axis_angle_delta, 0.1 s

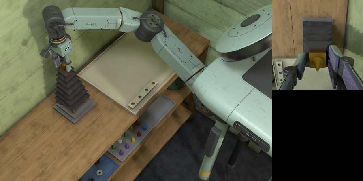R 733 306 1052, 0 0 -100, 100 10 0, 37. Base. Camera -179 793 2247, 42 -41 -81, -70 -71 -1

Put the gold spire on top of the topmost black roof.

position: 0.0 0.0 0.3
base: 0.0 0.0 0.0
